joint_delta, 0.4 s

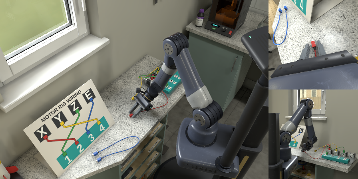R joints 36 48 112 82 49 -154, 454 -80 19, 55 53 -65, 70 -72 0, 28. Torso joints 531. Base. Camera 223 851 1180, 16 -69 -71, -97 -23 0

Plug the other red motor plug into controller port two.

R498502499502498499472
